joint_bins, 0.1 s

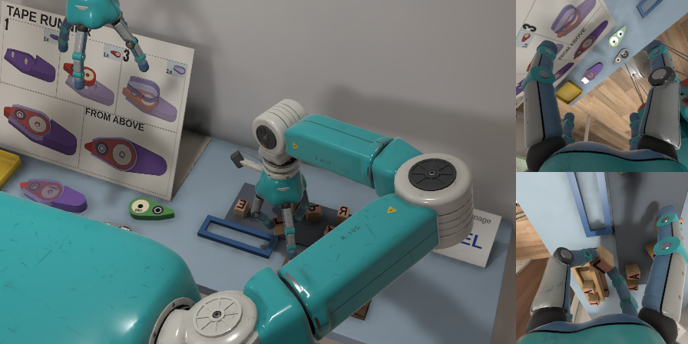R joints 89 58 -87 109 -83 79 -55, 427 -213 879, -7 -4 -100, 54 -84 0, 22, tips 0 -18 123, 82 0 119, 0 18 123, -81 0 119. L joints 121 46 -84 83 -57 97 -27, 450 105 1140, 0 0 -100, 0 -100 0, 126, tips 0 73 123, 73 0 123, 0 -73 123, -73 0 123. Torso joints 388. Camera -290 -435 1809, 64 24 -73, 35 -94 0

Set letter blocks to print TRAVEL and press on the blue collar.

129 137 124 142 123 124 94 14 128 128 128 128 128 128 128 128 128 128 128 128 128 128 128 128 128 128 128 255 128 128 128 128 128 128 128 128 128 128 128 128 128
